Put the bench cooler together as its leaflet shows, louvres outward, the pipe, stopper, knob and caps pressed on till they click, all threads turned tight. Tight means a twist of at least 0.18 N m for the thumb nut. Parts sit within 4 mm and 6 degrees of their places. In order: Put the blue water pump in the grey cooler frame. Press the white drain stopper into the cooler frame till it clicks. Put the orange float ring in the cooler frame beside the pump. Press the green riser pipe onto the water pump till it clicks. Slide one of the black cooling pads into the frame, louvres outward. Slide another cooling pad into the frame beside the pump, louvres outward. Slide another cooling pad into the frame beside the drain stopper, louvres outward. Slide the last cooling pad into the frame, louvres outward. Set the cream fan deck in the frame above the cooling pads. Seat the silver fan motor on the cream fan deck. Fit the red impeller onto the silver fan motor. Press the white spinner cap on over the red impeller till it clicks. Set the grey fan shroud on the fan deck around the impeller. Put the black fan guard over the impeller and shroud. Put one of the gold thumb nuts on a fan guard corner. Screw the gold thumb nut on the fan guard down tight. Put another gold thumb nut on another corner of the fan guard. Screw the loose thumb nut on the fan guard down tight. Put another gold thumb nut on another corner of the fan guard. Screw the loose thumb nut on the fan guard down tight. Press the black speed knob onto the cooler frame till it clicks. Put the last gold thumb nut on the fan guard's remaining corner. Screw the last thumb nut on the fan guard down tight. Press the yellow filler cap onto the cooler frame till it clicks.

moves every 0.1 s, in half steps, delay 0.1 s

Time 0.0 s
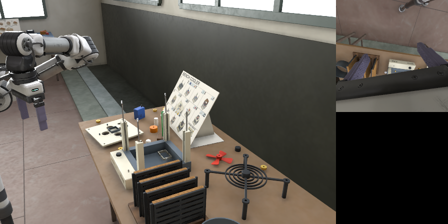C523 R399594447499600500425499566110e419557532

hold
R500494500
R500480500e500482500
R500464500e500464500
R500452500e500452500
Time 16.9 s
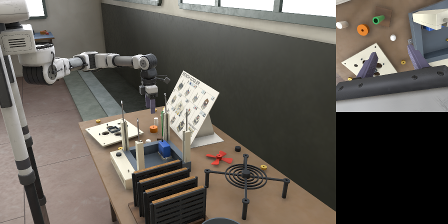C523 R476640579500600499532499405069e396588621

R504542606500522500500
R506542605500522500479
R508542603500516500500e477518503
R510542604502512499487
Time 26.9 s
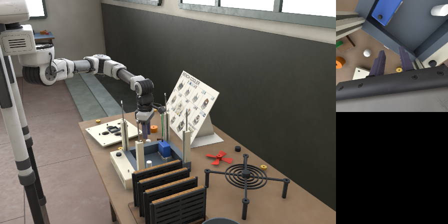C523 R472657550500600498465498406031e409588617

R503494597501568502500
R507498599501568502513e454482519
R510504599500568500500e452492517
R510510604500568500505
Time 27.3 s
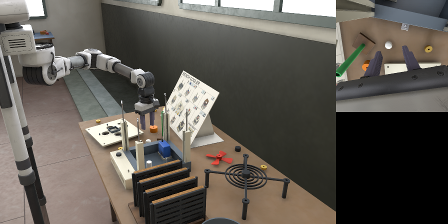C523 R473657570499600499426498433047e398584621

R511514608500566500500
R512518605500560500505
R512524600502550499500
R510526584502536499503
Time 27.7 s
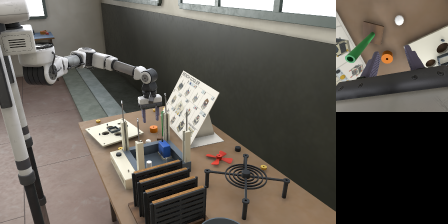C523 R475660591499600498404499471057e392584623

R508526562502522499500
R504526538
R502526516
R501520504500500500500
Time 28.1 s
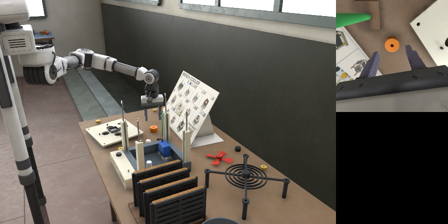C523 R477665602500600499401500485060e391586623

hold
hold
hold
hold
R500512500
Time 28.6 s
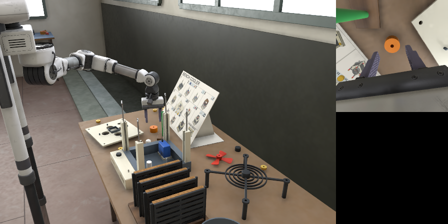C523 R477667602500600499401500485060e391586623

R499526498
R499544498
R500552500
R500548500
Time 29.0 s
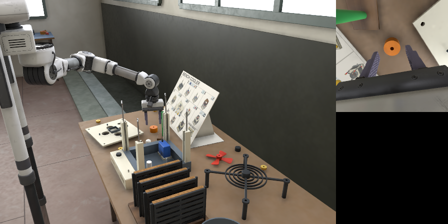C523 R477674602500600499401500485060e392590622

R500534500
R500516500
hold
R500500500
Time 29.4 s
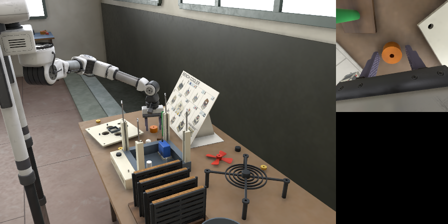C523 R477679602500600499401500485060e393593621

R500500500500500500470
hold
hold
hold
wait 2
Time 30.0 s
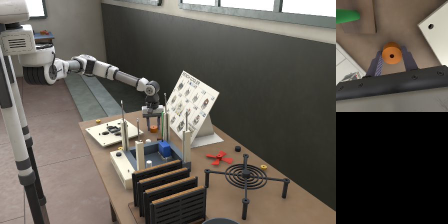C523 R477679602500600499401500485040e393593621

R500494500
R499486498e496500501
R494474492
R485464478
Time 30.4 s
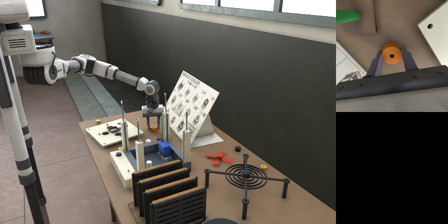C523 R477678602500600499401500485040e392592622

R473452460
R461442441
R458438424
R464438412
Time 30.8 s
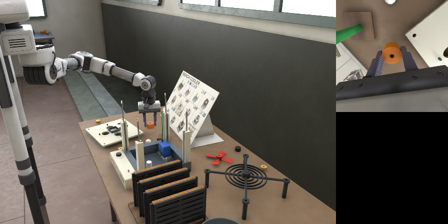C523 R471667593500600499401500485040e387586623

R476446402
R494452395500498503500
R507462390500492503500e564494485
R520468390500486500500e577502478
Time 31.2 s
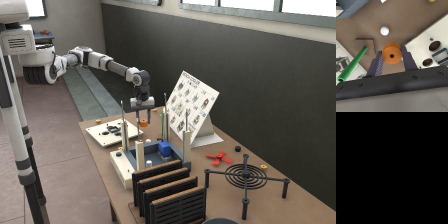C523 R467656573499600499401499484040e395581622

R529476391500480500500
R536480390500476500500
R540486389497476500500
R547494392499478498500
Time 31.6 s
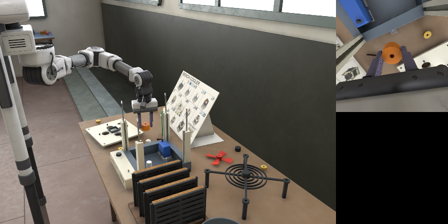C523 R472651551499600500405499469040e414582614

R554504397500480500500
R560514402500486500500
R562524408499492498500
R566534415e575530423
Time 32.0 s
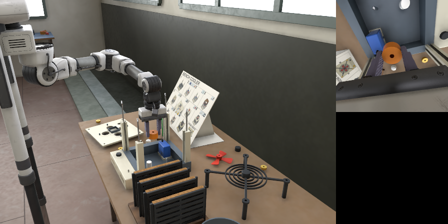C523 R484653530498600500409498458040e433584600

R558538431
R544540450
R526536472
R511532489
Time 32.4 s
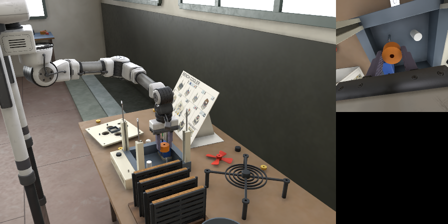C523 R494661517498600499410498457040e443590589

R503522498
hold
hold
hold
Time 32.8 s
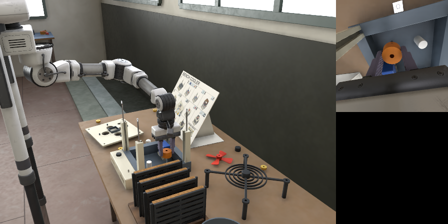C523 R495664516499600499410499457040e443591588

R500506500
R500514500
R500518500
R500518500
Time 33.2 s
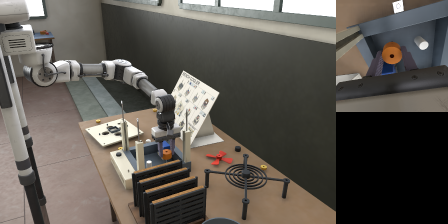C523 R495666516499600499410499457040e443592588

R500522500
R500528500
R500540500
R500546500
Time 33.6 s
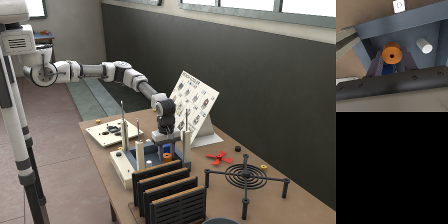C523 R495672516499600499410498457040e443595587

R500540500
R498526501
R500512500
hold
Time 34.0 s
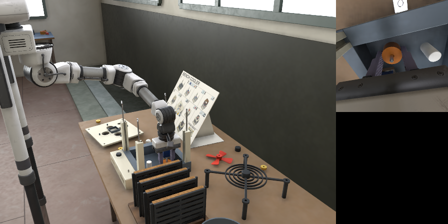C523 R495678516499600499410499457040e443598586

hold
R500502500500500500511
hold
hold
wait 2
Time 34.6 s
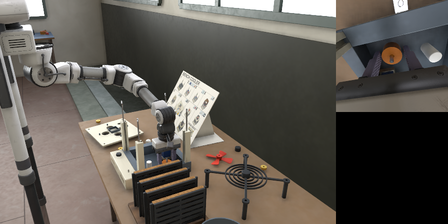C523 R495679516499600499410499457051e443598586

hold
R500492500
R501478502
R498458504
R492438506
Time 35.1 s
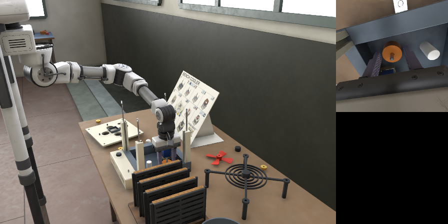C523 R495674516499600499410499457051e443596587

R481426518
R466418534
R451422554500496500500e453466560
R440428565500490500500
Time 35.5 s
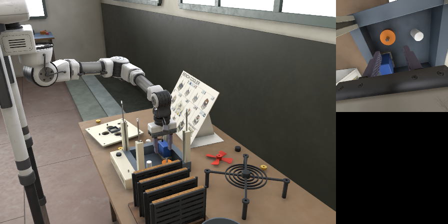C523 R488658523500600499410499457051e437588596

R436436574500478503500
R439438581500462503500
R453440586501450502496
R469444590501444502500
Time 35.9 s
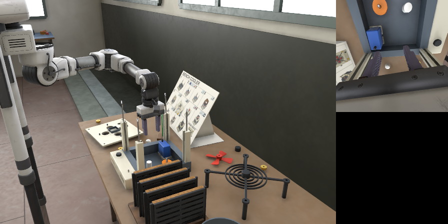C523 R477645539500600499423499437051e421581610

R491450596500442500492
R512456603500442500500
R530466606501448502496
R543474606500460503500
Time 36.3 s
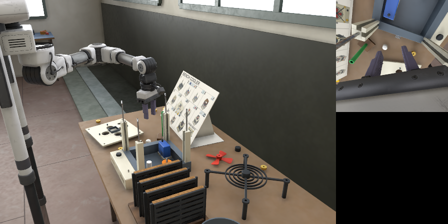C523 R478636559500600499453499412039e409576617

R547482605500476500496
R548488600500490500500e489502506
R541496585502498499497
R531506559
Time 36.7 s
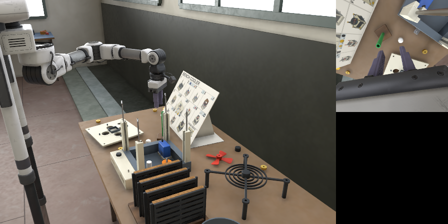C523 R487633579499600498463498407032e406575618

R518516536
R510520515500500500500
R502518503
R500510500
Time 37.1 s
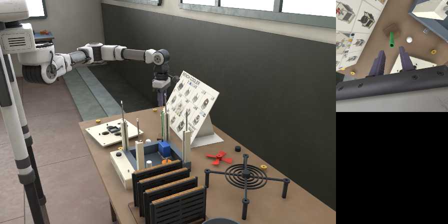C523 R490637584499600498463498407032e407577618

hold
hold
hold
R500504500
R500514500
